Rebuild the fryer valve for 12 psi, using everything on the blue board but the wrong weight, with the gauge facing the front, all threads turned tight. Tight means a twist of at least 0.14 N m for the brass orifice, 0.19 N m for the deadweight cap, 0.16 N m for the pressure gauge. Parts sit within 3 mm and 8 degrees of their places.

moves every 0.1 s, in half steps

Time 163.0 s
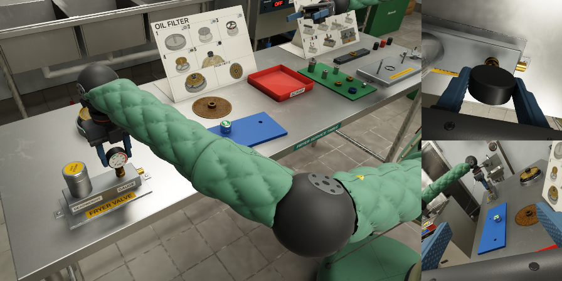C538 R581593545420507440445531577110e750570598 L438638402500600500583500555053e535588320

L506498501
hold
L506498501500508500500
L506498501500542500500e491512508
L506498501500582500500
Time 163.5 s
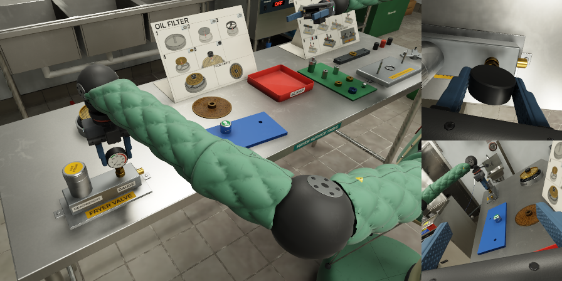C538 R581593545420507440445531577110e750571598 L438638402500600500593500538053e535589319

L506498501500602500500
L506498501500606500500e490512510
L506496501500608500500
L506496501500608500500
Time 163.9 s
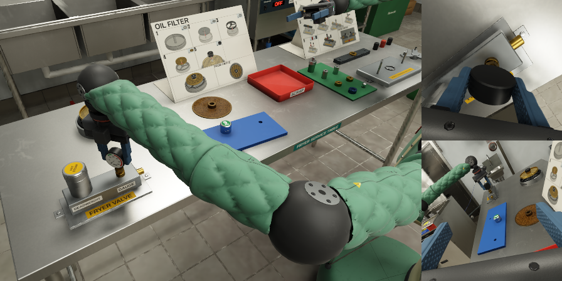C538 R581593545420507440445531577110e750570598 L438638402500600500593500463053e534591319

L506496501500606500500e491510511
L506496501500608500500
L506496501502606499500
L506496501500608500500e489508512
